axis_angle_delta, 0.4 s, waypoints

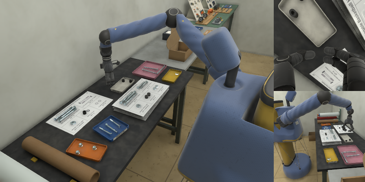R 869 -77 68, -3 2 -100, -82 57 3, 24, tips 0 -24 159, 15 22 161, -15 22 161. Base. Camera -156 815 881, 55 -63 -55, -77 -64 -2

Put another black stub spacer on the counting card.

position: 2.3 -14.2 -0.5; rotation: -0.04 -0.07 -1.00 21.7; gripper: 2.4; thumb: 0.0 0.0 0.0; index: 0.0 0.0 0.0; middle: 0.0 0.0 0.0
base: 0.0 0.0 0.0
